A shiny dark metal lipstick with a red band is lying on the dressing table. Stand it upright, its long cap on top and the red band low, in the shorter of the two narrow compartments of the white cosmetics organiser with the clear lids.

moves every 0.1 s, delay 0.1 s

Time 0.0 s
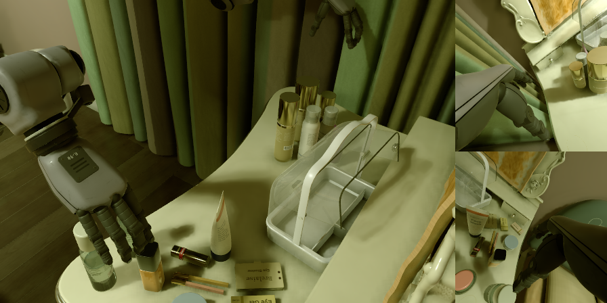C540 R458612342500600500581500441096t515488623i526605624m505606625r484606622l460602603e377601394 L570612502500600500419500559096t515512623i526395624m505394625r484394622l460398603e497602565

hold
Rm500498500
Rm500481499r501490501l500498501
Rm500456485r504458494l505476507
Rm500444462r505437467l511447495
Ri500499500m500458456r504448447l512439467
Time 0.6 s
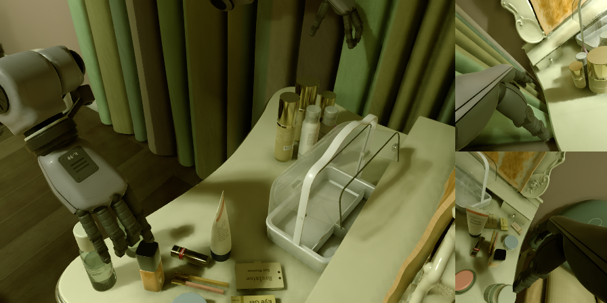C540 R458612341500600500581500441086t515488623i526605624m505574618r486579621l463588609e377601394 L570612502500600500419500559096t515512623i526395624m505394625r484394622l460398603e497602565

Rm500481468r501476456l507460453
Rr500495478l502488465
Ri500501500m500499493r500499493l499502484
Rm500500495r500500495l500501494
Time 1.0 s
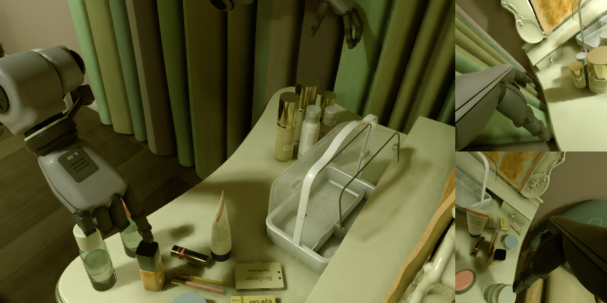C540 R458612341500600500581500441071t515488623i526604625m505543579r489539571l473537564e377601394 L570612502500600500419500559096t515512623i526395624m505394625r484394622l460398603e497602565

Rr500501496l500500496 B499498504
B496492513
B491483526
B487474540
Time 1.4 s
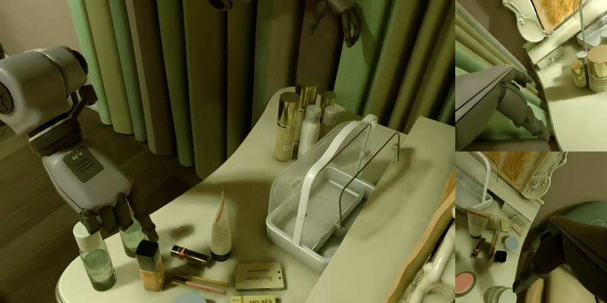C540 R460612342500600500582500443071t515488623i526605625m505544574r489540566l473537560e378601393 L568612505500600500418500557096t515512623i526395624m505394625r484394622l460398603e495602565

B483467553
B481461563
B479455571
B477451576
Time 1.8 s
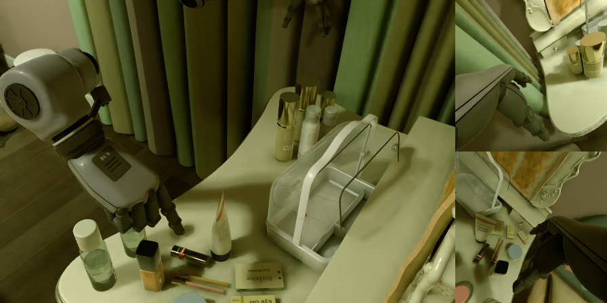C540 R470612343500600500590500457071t515488623i526605625m505544574r489540566l473537559e380601382 L551612521500600500410500543096t515512623i526395624m505394625r484394622l460398603e472602569

B476450579
B476449581
B478451577
B479453574
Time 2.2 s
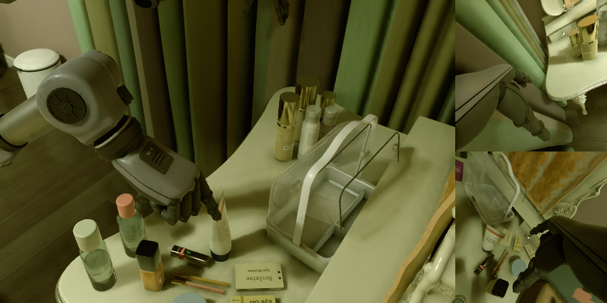C540 R482612347500600500598500478071t515488623i526605625m505544574r489540566l473537559e387601365 L522612539500600500402500522096t515512623i526395624m505394625r484394622l460398603e435602568

B480457567
B482463559
B485471547
B489478535
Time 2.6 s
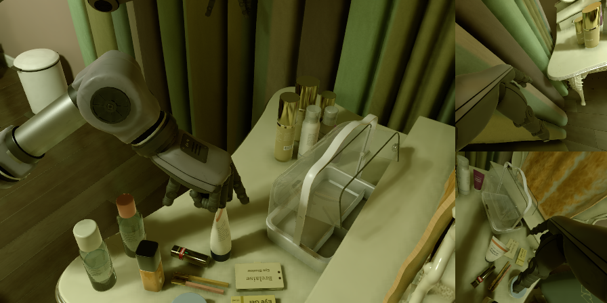C540 R492612352500600500600500496071t515488623i526605625m505544574r489540566l473537559e396601352 L496612548500600500400500504096t515512623i526395624m505394625r484394622l460398603e403602561

B493487521
hold
hold
hold
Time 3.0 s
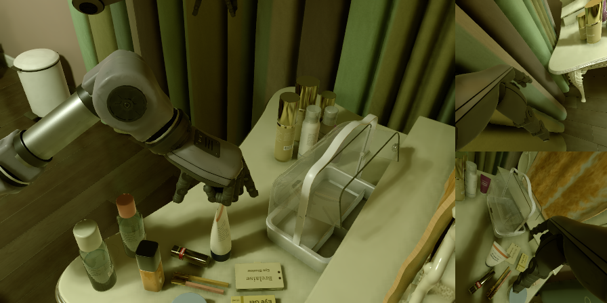C540 R495612354500600500600500502071t515488623i526605625m505544574r489540566l473537559e399601348 L489612550500600500400500498096t515512623i526395624m505394625r484394622l460398603e392602556

hold
hold
hold
hold
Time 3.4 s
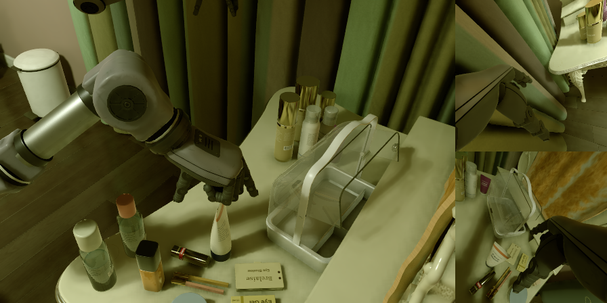C540 R495612354500600500600500501071t515488623i526605625m505544574r489540566l473537559e399601348 L489612550500600500400500499096t515512623i526395624m505394625r484394622l460398603e393602556

R513507498509506503500
R525514495517512506500
R532516494522515507500
R530516494522516508500
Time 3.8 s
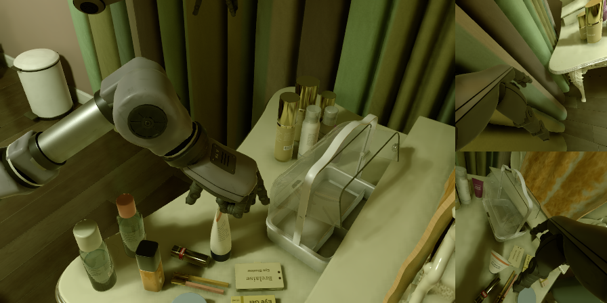C540 R502615354495599515599506491071t515488623i526605625m505544574r489540566l473537559e404601349 L489612550500600500400500498096t515512623i526395624m505394625r484394622l460398603e393602556

R528518494522516508500
R526518496521516507500
R525520497521516507500
R523522498520516508500
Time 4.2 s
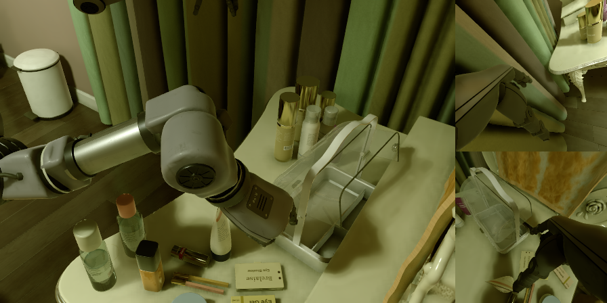C540 R513622353492588547594523474071t515488623i526605625m505544574r489540566l473537559e415597352 L489612550500600500400500499096t515512623i526395624m505394625r484394622l460398603e393602556

R521524500521516508500
R521524504521517508500
R521526510521517507500
R520525516519516507500
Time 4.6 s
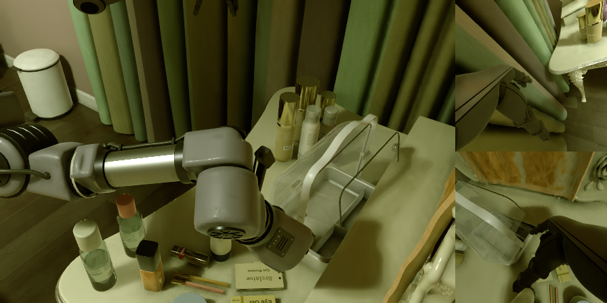C540 R522631355496568573582543464071t515488623i526605625m505544574r489540566l473537559e424594355 L489612550500600500400500499096t515512623i526395624m505394625r484394622l460398603e393602556

R512517512512510504500
hold
R500500499
hold
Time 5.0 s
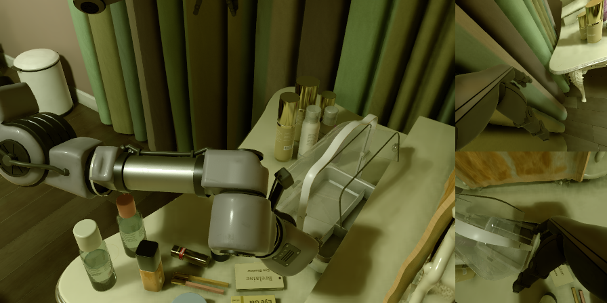C540 R527636359502557582576553462071t515488623i526605625m505544574r489540566l473537559e430592359 L489612550500600500400500499096t515512623i526395624m505394625r484394622l460398603e393602556

R500501502
R499505508499500500500
R497510515
R496512518
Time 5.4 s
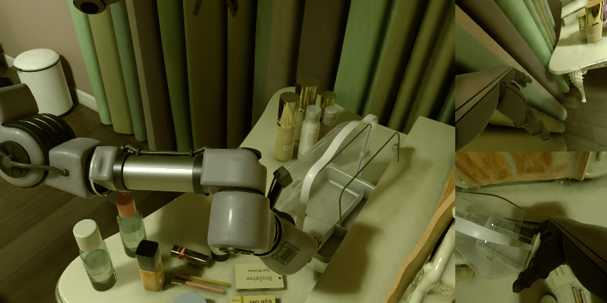C540 R526638361502558582576552461071t515488623i526605625m505544574r489540566l473537559e429593360 L489612550500600500400500499096t515512623i526395624m505394625r484394622l460398603e393602556

R496510517
R495505513
R493502511
R491501510
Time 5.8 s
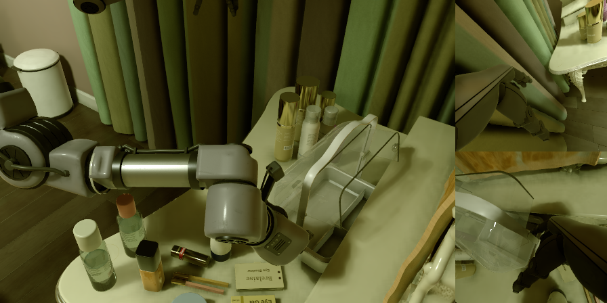C540 R524641368502558582576552461071t515488623i526605625m505544574r489540566l473537559e426597363 L489612550500600500400500499096t515512623i526395624m505394625r484394622l460398603e393602556

R490501510
R489500511
R488500512
R488501512i500498501
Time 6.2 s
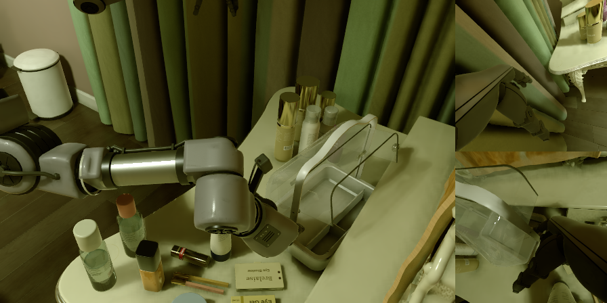C540 R520641372502558581576552461072t515488623i526606624m505544574r489540566l473537559e421601364 L489612550500600500400500499096t515512623i526395624m505394625r484394622l460398603e393602556

R489501511
R491500509
R494500507
R497500503
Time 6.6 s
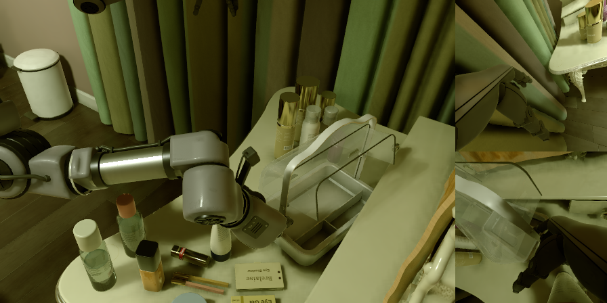C540 R516641376502558581576552461071t515488623i526605625m505544574r489540566l473537559e416604365 L489612550500600500400500499096t515512623i526395624m505394625r484394622l460398603e393602556

R500499499
R503496491
R505493485
R505489479i500501500
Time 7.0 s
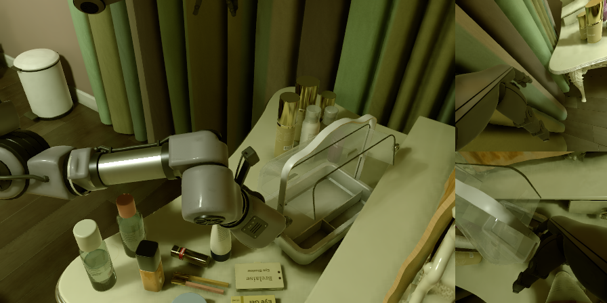C540 R516640374502558582576552461071t515488623i526604625m505544574r489540566l473537559e415604364 L489612550500600500400500499096t515512623i526395624m505394625r484394622l460398603e393602556

R503487478
R501491486
hold
hold
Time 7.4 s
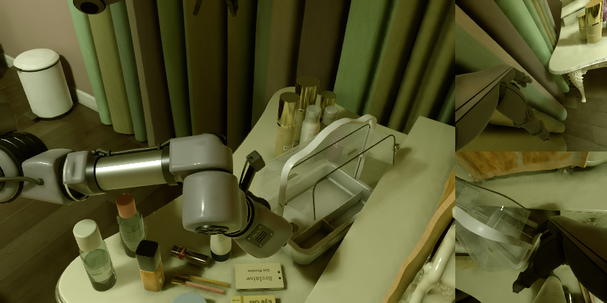C540 R518636367502558582576552461071t515488623i526604625m505544574r489540566l473537559e417601359 L489612550500600500400500499096t515512623i526395624m505394625r484394622l460398603e393602556

hold
R500497497497503502500t500502501i500498501
R499494494494507504500t500505502i499494501
R498491492491511505500t500508501i499491500
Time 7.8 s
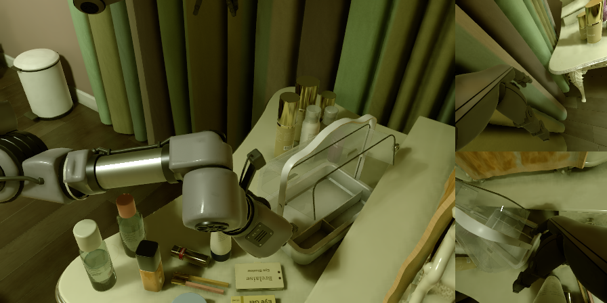C540 R518636367503560580574553458069t515489623i526603625m505544574r489540566l473537559e417601359 L489612550500600500400500499096t515512623i526395624m505394625r484394622l460398603e393602556

R495489492489514506500t500510501i499490500
R491485491487517506500t500510500i499491499
R488483491486520506500t500511500i499490500
R484482490486521505500t500511500i499490500
